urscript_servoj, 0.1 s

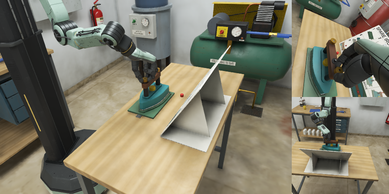R joints 30 19 85 34 -89 -65, 604 -163 985, 0 0 -100, 78 62 0, 14, tips 19 39 148, 30 73 149, 7 72 148, -13 52 67. Torso joints 829. Base. Camera 810 -1003 1433, -20 82 -54, 98 20 -7
servoj([0.5224, 0.3335, 1.4756, 0.5924, -1.5472, -1.1295])
rq_move(223)
set_thumb([0.019, 0.039, 0.148])
set_index([0.030, 0.073, 0.149])
set_middle([0.007, 0.072, 0.148])
set_ring([-0.013, 0.052, 0.067])
set_torso([0.829])
set_base([0.000, 0.000, 0.0000])

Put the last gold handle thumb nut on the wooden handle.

servoj([0.4864, 0.2421, 1.6104, 0.4655, -1.4037, -0.8001])
rq_move(255)
set_thumb([0.023, 0.061, 0.140])
set_index([0.028, 0.063, 0.146])
set_middle([0.007, 0.065, 0.145])
set_base([0.000, 0.000, 0.0003])
